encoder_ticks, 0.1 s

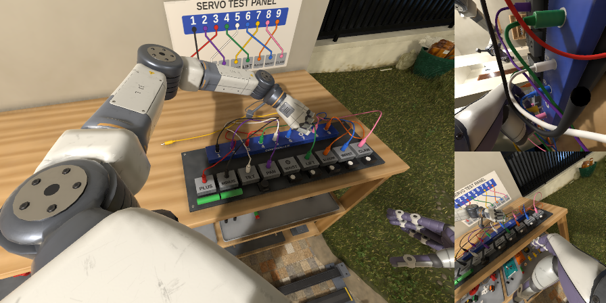R joints 14 67 -24 128 -91 41 -129, 426 -143 106, -21 82 -53, 98 15 -15, 96, tips 15 -12 123, 21 106 124, 4 106 125, -13 107 122, -28 104 102. L joints 88 43 -111 70 -9 48 15, 671 151 68, 67 -50 -55, 60 80 -1, 1, tips 18 -34 106, 18 -57 108, 7 -45 62, -10 -43 56, -22 -42 51. Torso joints 615. Base. Head 40 50. Camera 109 50 522, 49 41 -77, 64 -77 0
2208,2812,1770,3501,1012,2510,578,96,15,-12,123,21,106,124,4,106,125,-13,107,122,-28,104,102,3052,2534,784,2842,1945,2596,2221,1,18,-34,106,18,-57,108,7,-45,62,-10,-43,56,-22,-42,51,615,0,0,2048,2502,2618

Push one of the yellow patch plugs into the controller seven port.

2208,2812,1770,3501,1012,2510,579,96,15,-12,123,21,106,124,4,106,125,-13,107,122,-28,104,102,3052,2533,784,2842,1945,2596,2221,0,18,-41,104,20,-50,104,7,-45,62,-10,-44,56,-21,-42,51,615,0,0,2048,2500,2617
